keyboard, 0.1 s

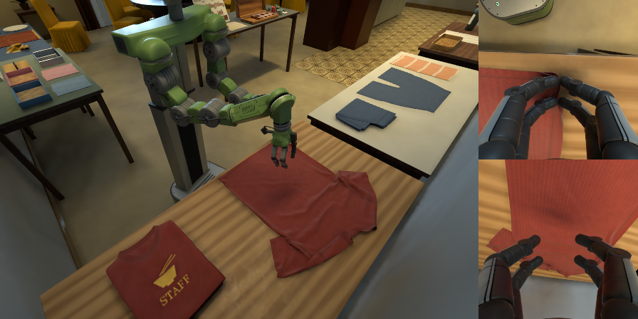R 172 664 651, 17 98 -11, 54 0 84, 49, tips 18 -33 147, 18 33 146, -18 33 147, -18 -33 147. L 225 872 1023, 0 100 1, 73 0 69, 0, tips 18 8 144, 18 -7 143, -18 -8 144, -18 8 144. Base. Camera 1694, -1 71 70, 100 2 0

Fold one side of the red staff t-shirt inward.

R> x1 L> a3 s4 e1 B 2 -5 0.9
